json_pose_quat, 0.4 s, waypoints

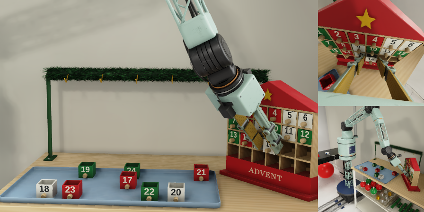R 1044 14 139, 51 44 -74, 66 -75 0, 54. Base. Camera 796 -1362 448, -4 99 -15, 100 4 1
{"arm": {"position": [1.044, 0.014, 0.139], "rotation": [0.126, -0.873, -0.329, -0.338], "gripper": 0.054}, "base": [0.000, 0.000, 0.000]}

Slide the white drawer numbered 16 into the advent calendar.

{"arm": {"position": [1.042, 0.011, 0.138]}}
